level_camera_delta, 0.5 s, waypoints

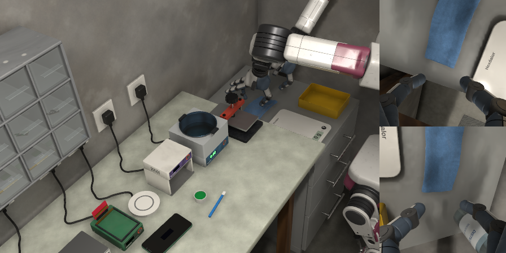R 237 1103 1534, -30 93 20, -83 -36 43, 50, tips 0 -35 145, 23 103 129, 0 33 147, -23 103 129. L 144 1097 1423, -14 97 19, 87 21 -44, 50, tips 0 35 145, 23 -103 129, 0 -33 147, -23 -103 129. Camera 1216, -6 65 76, 100 9 0

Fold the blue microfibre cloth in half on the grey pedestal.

R500500500500500500501t500500500i500500500m500500500r500500500 L534452468502484497501t500501499i500500500m500500500r500500500
